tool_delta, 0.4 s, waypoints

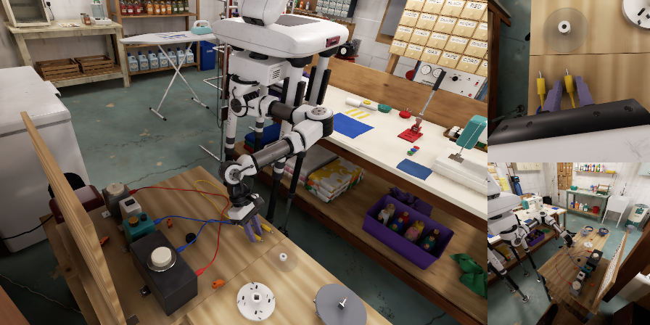R 98 694 589, 41 86 -30, -58 0 -82, 28. Base. Camera 710, 5 58 82, 100 -9 0

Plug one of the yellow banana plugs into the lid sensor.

R500500500499500501472 B500500500
